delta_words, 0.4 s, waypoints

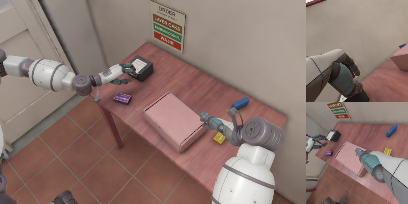R 115 740 356, -81 57 -13, 27 55 79, 34, tips 73 128 92, 38 177 120, 6 187 130. L -162 850 777, 61 69 40, -61 72 -32, 24, tips 22 -36 152, 30 -80 154, 6 -82 154. Base. Camera 964, -5 81 58, 100 6 0

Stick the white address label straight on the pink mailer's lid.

R right 0 close 1t500501500i501500500m500504494 L left 32 down 27 away 49 tipaway 3 ccw 6 tipright 9 open 4t499503501i500498501m501500500 B500500500
